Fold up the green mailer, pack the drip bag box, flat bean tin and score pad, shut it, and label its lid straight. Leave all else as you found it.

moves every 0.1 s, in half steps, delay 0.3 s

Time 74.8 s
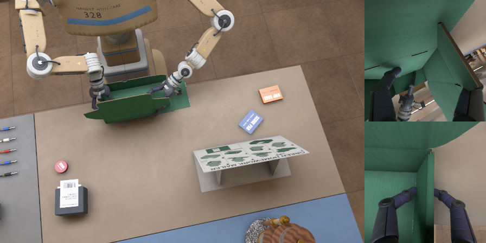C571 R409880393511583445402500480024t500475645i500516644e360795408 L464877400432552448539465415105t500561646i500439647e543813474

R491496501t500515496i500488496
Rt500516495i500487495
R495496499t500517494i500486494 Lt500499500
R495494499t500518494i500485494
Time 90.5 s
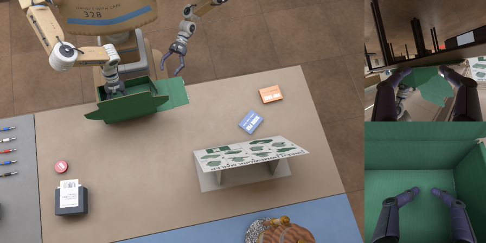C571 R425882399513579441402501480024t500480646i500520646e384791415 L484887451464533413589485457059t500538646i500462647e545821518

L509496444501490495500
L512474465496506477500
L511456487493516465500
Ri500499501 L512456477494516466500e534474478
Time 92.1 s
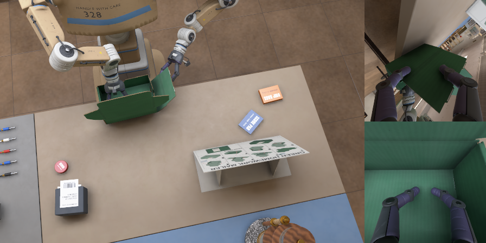C571 R425882399513579441402501480024t500480646i500520647e384791415 L480866427455530416556436447062t500539646i500460647e550814508

L461492453462534450500
Rt500498501 L467492464472524440500
L475492473485514430500e500488456
L479494480491510429500e497490451
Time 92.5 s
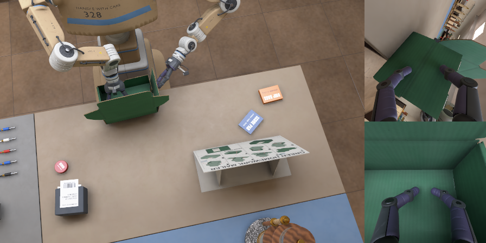C571 R425882398512580441402500480024t500479645i500520646e384791415 L472862418440526424520413455059t500539646i500463647e551813500

L479498480493510432500i500499500
Ri500499502 L480502482495514436500
L480506482498518437500i500498500
Rt500499501 L483510480503524438500
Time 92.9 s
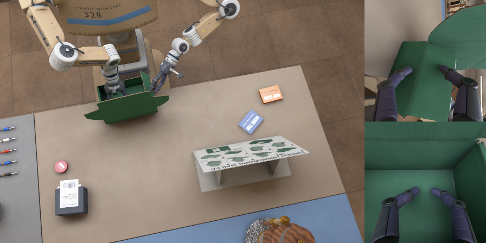C571 R425882398512580441402501480024t500479646i500520646e384791415 L466862411451547427465412467058t500539646i500464647e549813488

L486514480507524445500
L491520484512520454500
L493524492518514464500t500499500
L498516497515506478500
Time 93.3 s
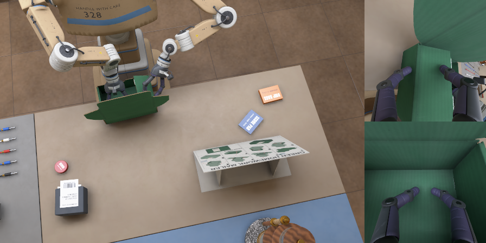C571 R425882399512580441402501480024t500480646i500520646e384791415 L463863407463564432430433476060t500539646i500462647e545811476

Rt500498501
hold
hold
Lt500498500
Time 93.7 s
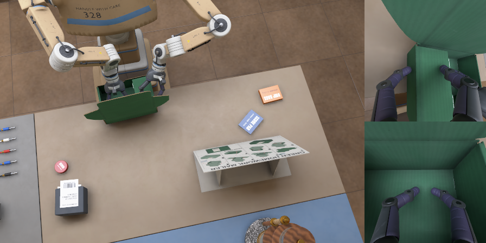C571 R425882399513580441402501480024t500480646i500520646e384791415 L463867406472575441415451479061t500539646i500462647e538805460

hold
hold
L497508502502500483500t500494500i500505500
L495514503504498467500t500495500
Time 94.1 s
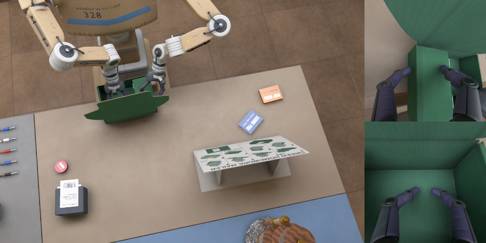C571 R425882399513580441402501480024t500480646i500520646e384791415 L463867406472576441415452478061t500539646i500462647e537805459

Ri500499502 L494516501506498462500t500499500i500505500
L496516500506498462500t500502500i500505500e391470420
L496520500505498460500i500505500e384462424
L497522499505498460500i500505500e378452434
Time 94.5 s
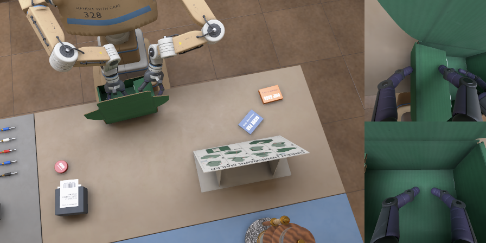C571 R425882399513580441402501480024t500480646i500520646e384791415 L462869406483580443409465477054t500536646i500466647e531804452

L502524499505498465500i500505500e388452452
L504522500503496473500t500493499i500508498e411466471
Rt500499501 L505518501502498483500i500507498e445482486
Ri500500502 L506514503t500492499i500507498e478492494
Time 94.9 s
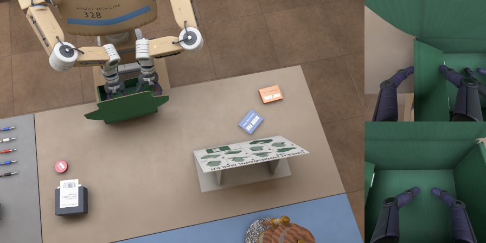C571 R425882399513580441402501480024t500479646i500520646e384791416 L462874406505583445403490476052t500539646i500470647e509797438

L506514503t500494500i500507499e494494497
L506512503t500494500i500507499e497496499
Ri500500502 L506510503t500494500i500508499e497494499
L505508504t500493499i500509498e499494498
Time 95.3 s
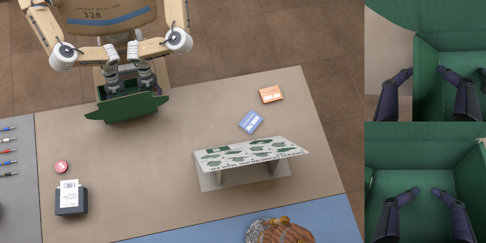C571 R425882399513579441402501480024t500479646i500520647e384791415 L464878406514583446403500475039t500533645i500477645e496792434

L505504504t500492499i500510498e499492498
L504500502t500491498i500510498e499492498
L504498502t500491498i500511497e499492498
L506498503t500489497i500512496
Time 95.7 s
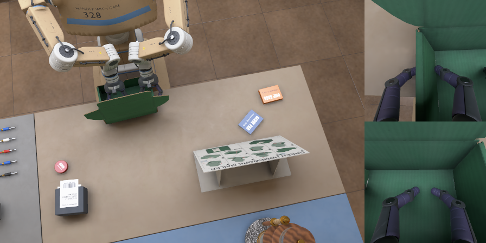C571 R425882399513580441402501480024t500480646i500520647e384791415 L465880407514583446403500475027t500527645i500483644e496791433

Ri500501502 L506496503t500487497i500512496
L506496503t500486496i500513495
Lt500484496i500514495
L504494502t500483495i500514494e493490500
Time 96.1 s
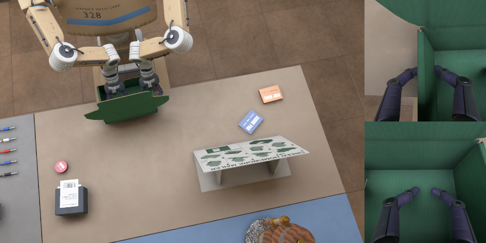C571 R425882399513580441402501480024t500479646i500520647e384791415 L466880407514583446403500475023t500526645i500487644e496789433

Li500515494e489482497
Lt500482494i500516493
L504494502t500481493i500518492
Lt500480493i500519491
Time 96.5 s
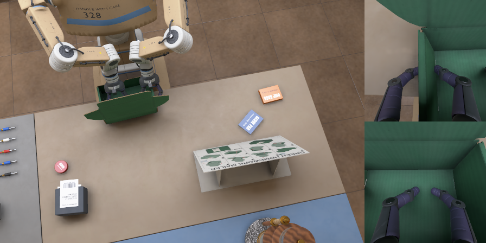C571 R425882399513580441402501480024t500479646i500520647e384791415 L466880407514583446403500475022t500526646i500487645e495788433

Lt500478492i500521490
Rt500499500 Lt500477491i500522489
Lt500478491i500523488
Lt500479491i500524487
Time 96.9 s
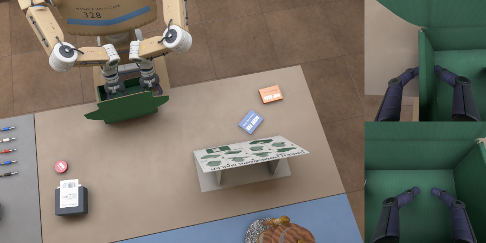C571 R425882399513580441402501480024t500480646i500520647e384791415 L466880407514583446403500475020t500525646i500488645e495787432

Lt500481492i500525487
Ri500501502 Lt500486494i500526485
Lt500485494i500527485
L497492499t500484493i500529483
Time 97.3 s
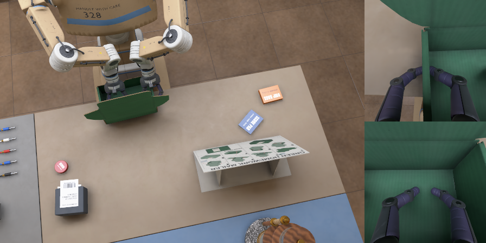C571 R425882399512580441402501480024t500480646i500520646e385791416 L467880407514583446403500475004t500513642i500493644e495787433

Ri500501502 Lt500482492i500530482
Lt500481491i500532480
Lt500479489i500533478
Li500535477
Lt500478488i500535475
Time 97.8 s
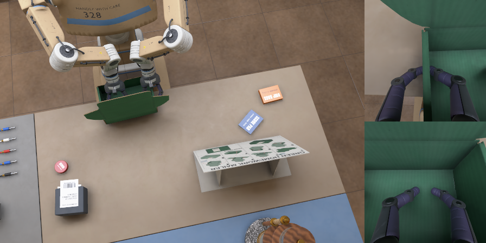C571 R425882398512580441402501480024t500480646i500520646e385791416 L467880407514583446403500475003t500512644i500493645e495786433

Li500536475
L497496502496500500500t500477487i500537473
L497500502486500496500e465510500
Rt500498501 L496504505478500494500e437516500
L496506505475500494500e428524503
L496508505478500494500e432528507
L496510505484500496500e441524509
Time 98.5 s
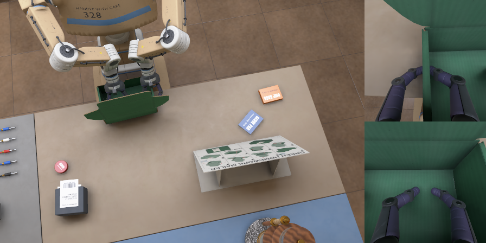C571 R425882398512579441402501480024t500480646i500520646e385791416 L467880407516577439403500475002t500512643i500493645e488788432

L495512503490500499500e454514508
L497512502e470510508
L497512502495500499500
hold
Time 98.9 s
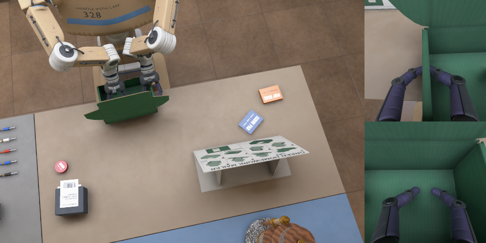C571 R425882398513579441402501480024t500480646i500520646e384791416 L467880407518570431403500475002t500512643i500493645e479791433

Ri500501503
hold
hold
hold
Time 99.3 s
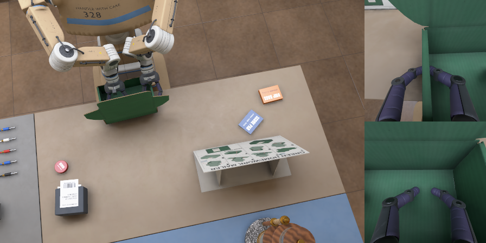C571 R425882398513579441402501480024t500480646i500520646e384791415 L467880407518570431403500475002t500512643i500493645e477789433

R500498500500500500500
Rt500499501
Ri500502501
Rt500501499
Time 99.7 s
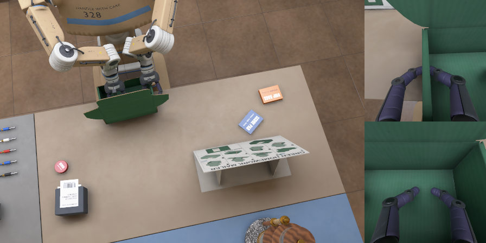C571 R425882399512580441402500480024t500479646i500519647e384791416 L467880407518570431403500475002t500512643i500493645e477789433

Rt500501499
R499498503500500500500i500502500
hold
R498498501i500501499
hold
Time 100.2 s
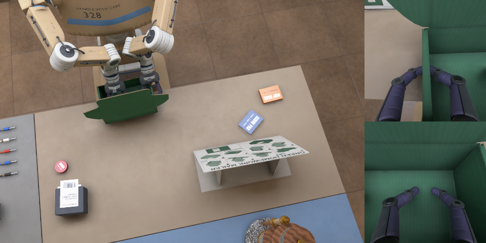C571 R425881398512579440402500480025t500479646i500520648e385791416 L467880407518570431403500475002t500512643i500493645e477789433

Rt500493500i500508499 L497510502495498499500t500484492i500526485
Rt500481500i500519499 L497504502497498499500t500496498i500507497
Rt500471500i500528499 L497498502501498502500t500501500i500499500
Rt500477500 L498496501504500500500t500503500i500497500
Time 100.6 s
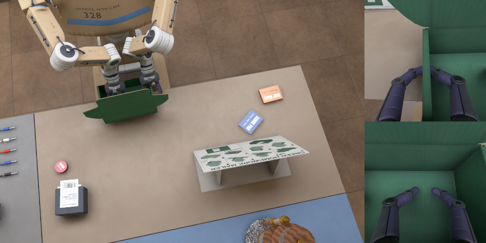C571 R426881398512580441402500480025t500479646i500521647e385791416 L467880407518570431403500475002t500512643i500493645e476789433

R498496504 L500494500504500500500t500507500i500491500
R497496506502500496500 L500492500503500501500t500523501i500474500
R502492503i500502500 L499480503503500501500t500535501i500463500
R514486496499498498500 L497444506503500501500t500533502i500464501e501448497
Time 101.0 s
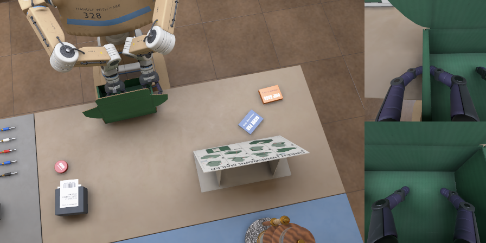C571 R425882398512580441402500480074t500454646i500544647e385791416 L466880407517573434403500475007t500515644i500491645e478788433

R530482492495496499500 L498410508t500518501e486408499
R544482488492494498500e515502510 L508400509502500499500e491384508
R551488484490494499500e511518510 L527412507504502500500e528392512
R547492477492494498500e501522506 L562440503510504501500e597420511
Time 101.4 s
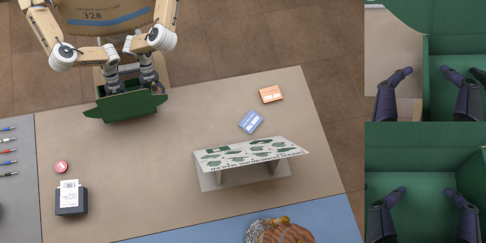C571 R427880398514580441402502480084t500450646i500550646e385790415 L466874407517574435403500475070t500546646i500459646e479781432

R537494469494496497500e494518501 L592462499513506502500e669450520
R524494465e485514495 L602472496515506503500e704480541
R514496464497498499500e482510492 L590476499514506504500e689500561
R508496463e487502494 L548484502e615510546
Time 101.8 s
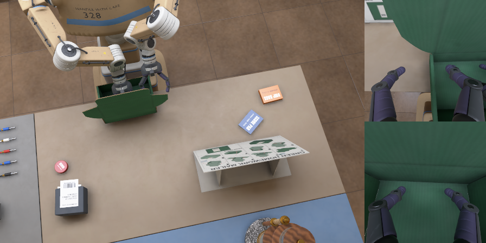C571 R437878394517576437403502476084t500450646i500550646e387792417 L473857408515577438403500477087t500552646i500448646e486760434

R506496462 L511494503e541508518
R504496459
R505498460
R508496463 L499498503
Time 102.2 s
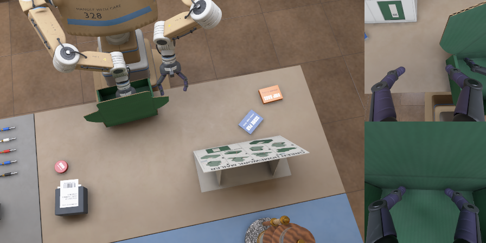C571 R441877386518575436403501475084t500450646i500550646e385794417 L490853408511582444402500481087t500552646i500448646e521758443

R506488478e491504496
R488462519e480496489
R470436548e476474482 L497496502
R461416548e483448482
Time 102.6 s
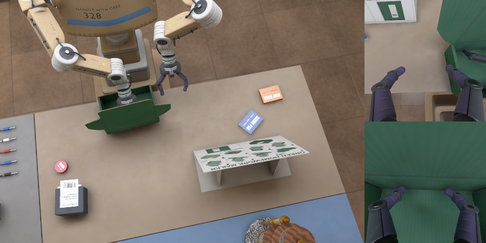C571 R443877377518575436403501475084t500450646i500550646e385793416 L490853408511582444402500481087t500552646i500448646e521758443

R455412538e489426485
R442418531501502502500e488406488
R425434523504504502500e479400491
R406456513505506501500e461406493
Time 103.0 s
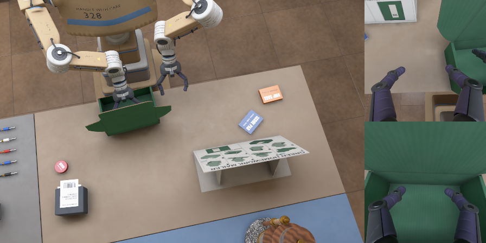C571 R437863384519574436404502474084t500450646i500550646e380783412 L490852408511582444402500481087t500552646i500448646e521758443

R393478507506506503500e448420493
R388492503507506505500e435442492
R387496501507506505500e419466487
R389496500508506502500e400480487
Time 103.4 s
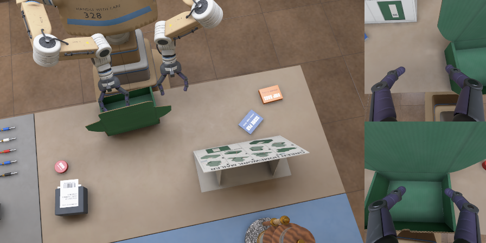C571 R424852388519575437403503475084t500450646i500550646e375767411 L490853408511582444402500481087t500552646i500448646e521758443

R392496501508504502500e387498489
R389498500506504503500e372510496
R403498501506504503500e383508506
R446498503
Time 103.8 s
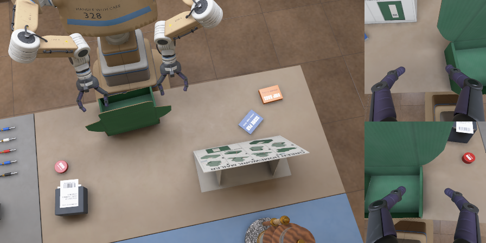C571 R398850387515579441402503479084t500450646i500550646e352758408 L490852408511582444402500481087t500552646i500448646e521758443

hold
R501498502
hold
hold
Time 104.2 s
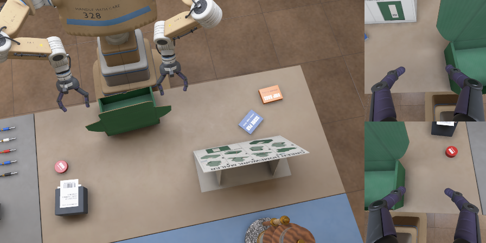C571 R382851387513581443402502481084t500450646i500550646e336759409 L490852408511582444402500481087t500552646i500448646e521758443

hold
hold
hold
L500496504
hold
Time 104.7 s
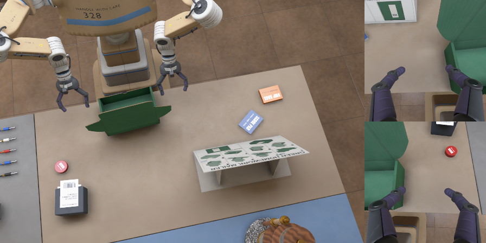C571 R382851387513581443402502481084t500450646i500550646e336759409 L490852408511582444402500481087t500552646i500448646e521758443

hold
R534498522500488500500
R570500540500478500500
R585500547499472503500
R586500549499472503500
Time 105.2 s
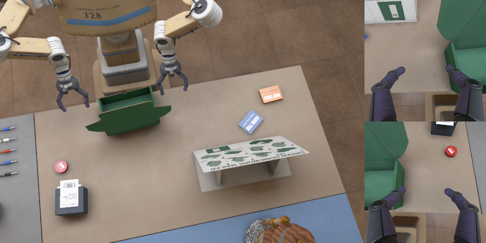C571 R383851388513581443402502480084t500450646i500550646e336759409 L490852408511582444402500481087t500552646i500448646e521758443

R586502549500470500500
R584502548500472500500e560506504
R583500547500472500500e561504509
R579500544500472500500
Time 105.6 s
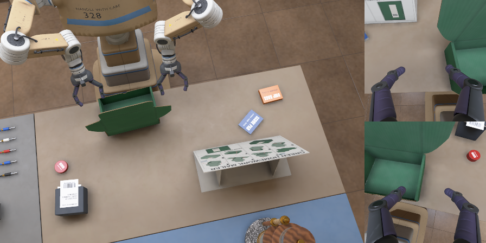C571 R401851397523582447408500460084t500450646i500550646e353760407 L490852408511582444402500481087t500552646i500448646e521758443

R549500529500482500500
hold
hold
hold
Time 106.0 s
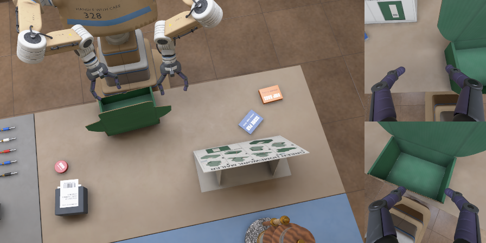C571 R419852406533582453418500443084t500450646i500550646e366761409 L490852408511582444402500481087t500552646i500448646e521758443

hold
hold
B500502500
B501509501
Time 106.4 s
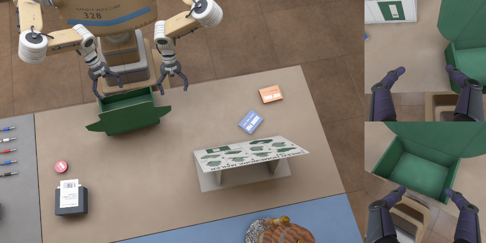C571 R419852407533582453418500442084t500450646i500550646e368761409 L490852408511582444402500481087t500552646i500448646e521758443

B502518502
B503528503
B504538504
R505496504 B505546505
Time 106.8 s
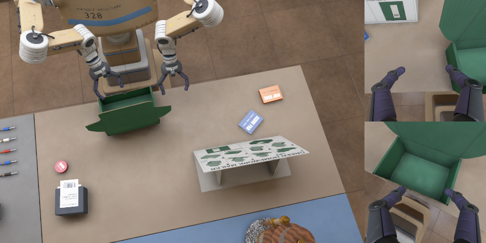C571 R421852407534582453419500442084t500450646i500550646e369761409 L492852408511582444402500480087t500552646i500448646e523758444

B506552506
B507560507
B507565507
B507568508
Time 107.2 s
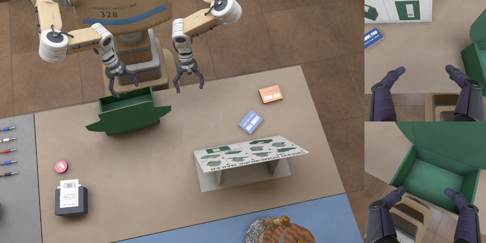C571 R440852409534582454419500441084t500450646i500550646e386761410 L511852411512582444402500479087t500552646i500448646e539758446

B507569508
B507567508
B507567507
B507564507
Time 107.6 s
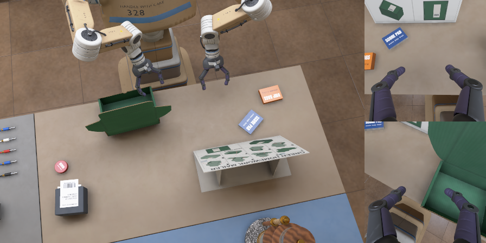C571 R471852412535582454421500439084t500450646i500550646e415761412 L542852415513582444403500477087t500552646i500448646e567758451

B506561507
B506555506
B505548505
B504541505
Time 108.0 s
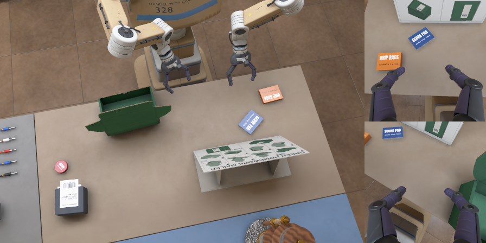C571 R501852415536582455422500437084t500450646i500550646e446761415 L572852420514582445403500475087t500552646i500448646e597758457

B503531504
B502521502
B502512501
hold
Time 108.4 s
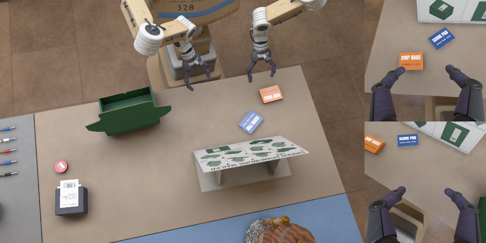C571 R523852419536582456423500436084t500450646i500550646e471761417 L594852425515582445404500473087t500552646i500448646e621757462

hold
hold
hold
hold
